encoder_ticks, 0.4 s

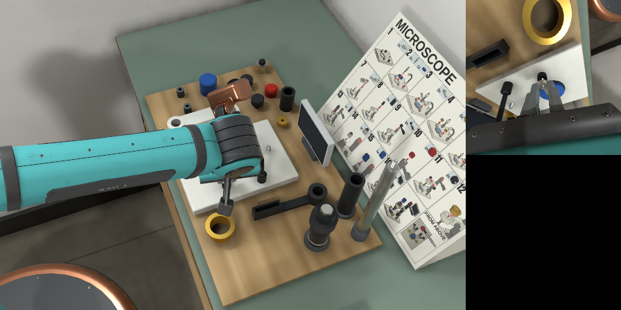R joints -16 -8 116 21 67 -82, 541 214 71, -1 34 -94, -100 -2 0, 17. Camera 488 -284 864, 8 57 -82, 99 -14 -1
1865,1960,3371,2285,2816,1112,17

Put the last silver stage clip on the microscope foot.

1866,1963,3384,2287,2801,1106,0
